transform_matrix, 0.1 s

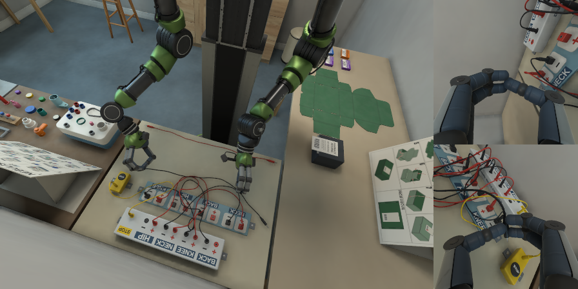R 437 -186 112, 77 49 -41, 63 -47 62, 0, tips 0 -8 126, 12 8 131, -12 9 130. L 429 181 155, 97 16 -18, -17 -11 -98, 0, tips 0 6 128, 12 -4 131, -12 -4 130. Base. Camera 664 124 810, -52 -10 -85, -28 96 6
right matrix: -0.111 0.630 0.769 0.437 0.729 -0.474 0.493 -0.186 0.675 0.615 -0.406 0.112; gripper: 0.000; thumb: 0.000 -0.008 0.126; index: 0.012 0.008 0.131; middle: -0.012 0.009 0.130
left matrix: 0.177 -0.167 0.970 0.429 -0.981 -0.107 0.161 0.181 0.077 -0.980 -0.183 0.155; gripper: 0.000; thumb: 0.000 0.006 0.128; index: 0.012 -0.004 0.131; middle: -0.012 -0.004 0.130
base: 0.000 0.000 0.000

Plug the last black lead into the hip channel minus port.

right thumb: 0.000 0.008 0.114; index: 0.012 -0.008 0.120; middle: -0.012 -0.007 0.119
left matrix: 0.177 -0.166 0.970 0.429 -0.981 -0.106 0.161 0.181 0.077 -0.980 -0.182 0.155; thumb: 0.000 0.006 0.127; index: 0.012 -0.005 0.131; middle: -0.012 -0.005 0.131
